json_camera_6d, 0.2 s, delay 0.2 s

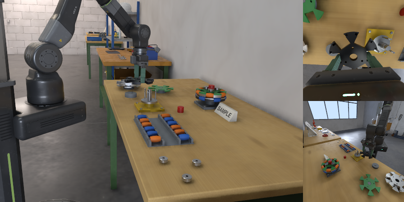R -60 -110 1377, -4 96 28, 37 27 -89, 80. Base. Camera 388, 3 -96 -27
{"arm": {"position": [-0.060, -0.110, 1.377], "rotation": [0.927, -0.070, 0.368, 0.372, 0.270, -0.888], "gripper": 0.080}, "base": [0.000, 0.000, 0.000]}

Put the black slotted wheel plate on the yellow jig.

{"arm": {"position": [-0.017, -0.096, 1.295], "rotation": [0.962, -0.037, 0.272, 0.271, 0.271, -0.923], "gripper": 0.071}, "base": [0.000, 0.000, 0.000]}
